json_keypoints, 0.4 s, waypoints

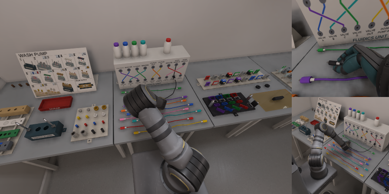R 538 117 11, 20 78 -59, 95 -30 -7, 10, tips 13 23 104, 13 55 105, 5 37 62. Base. Head -10 51. Camera 14 145 675, 62 -11 -78, -17 -98 0
{"arm": {"points": [514.2, 23.0, 82.5, 523.7, 121.1, 12.3, 552.4, 112.1, 10.2], "thumb": [12.7, 22.9, 104.1], "index": [13.0, 54.8, 105.5], "middle": [5.4, 36.5, 62.1]}, "base": [0.0, 0.0, 0.000], "head": [-0.174, 0.889]}

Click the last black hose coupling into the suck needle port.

{"arm": {"points": [514.5, 24.1, 80.2, 526.8, 121.1, 9.6, 549.1, 114.2, 7.9], "thumb": [12.7, 26.9, 104.1], "index": [13.1, 49.4, 105.4], "middle": [5.3, 36.6, 62.3]}, "base": [0.0, 0.1, 0.000]}
